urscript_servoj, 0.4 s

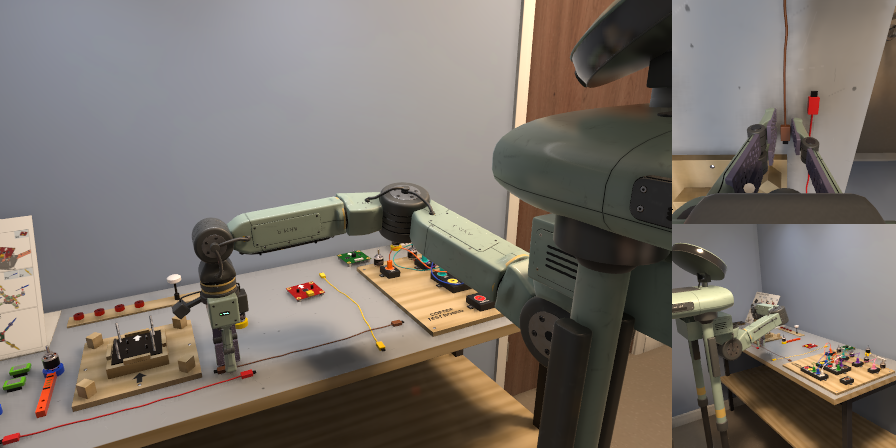R joints -6 104 -95 82 -75 87 -1, 620 432 23, 0 0 -100, -100 2 0, 19. Torso joints 592. Base. Camera -172 513 539, 88 -35 -31, -39 -92 -5
servoj([-0.1122, 1.8207, -1.6556, 1.4298, -1.3110, 1.5257, -0.0245])
rq_move(214)
set_torso([0.592])
set_base([0.000, 0.000, 0.0000])

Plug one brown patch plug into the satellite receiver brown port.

servoj([-0.1138, 1.8147, -1.6601, 1.4312, -1.3170, 1.5184, -0.0229])
